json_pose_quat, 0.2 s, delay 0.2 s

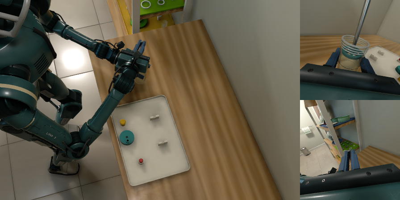R 481 77 285, 31 93 -17, 95 -32 -1, 7. L 498 69 90, 89 -44 -9, -45 -90 0, 53. Base. Camera 453 -699 1404, 5 43 -90, 100 -2 4
{"right": {"position": [0.481, 0.077, 0.285], "rotation": [0.378, -0.623, -0.446, -0.520], "gripper": 0.007}, "left": {"position": [0.498, 0.069, 0.090], "rotation": [0.156, 0.719, -0.167, 0.657], "gripper": 0.053}, "base": [0.000, 0.000, 0.000]}

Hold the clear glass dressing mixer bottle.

{"right": {"position": [0.482, 0.077, 0.215], "gripper": 0.000}, "left": {"position": [0.498, 0.069, 0.089], "rotation": [0.156, 0.718, -0.167, 0.657], "gripper": 0.043}}
